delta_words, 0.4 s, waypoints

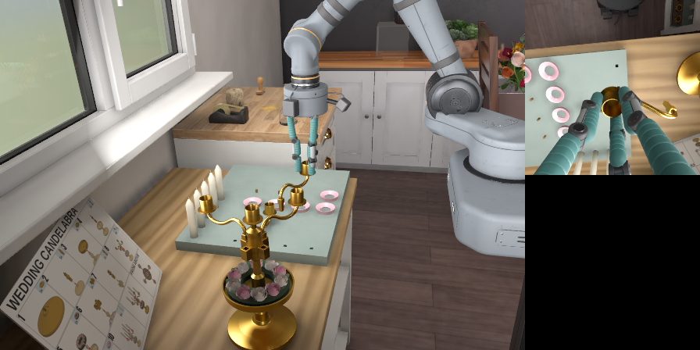R 77 490 1062, -1 100 -2, 37 -2 -93, 27. Camera 746, -3 43 90, 100 7 0

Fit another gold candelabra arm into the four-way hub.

R left 30 up 50 near 100 cw 26 tipright 1 close 14
